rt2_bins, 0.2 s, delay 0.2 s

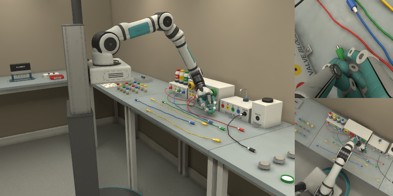R 649 -12 32, 8 -64 -76, -9 76 -64, 19, tips 0 30 93, 13 -4 149, -4 -8 129, 7 -12 111, -14 -4 150. Base. Camera -125 -1477 578, 25 93 -27, 96 -27 -3

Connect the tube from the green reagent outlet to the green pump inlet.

0 128 128 129 128 128 128 218 128 128 128 128 128 128 128 128 128 128 128 128 128 128 128 128 128 128
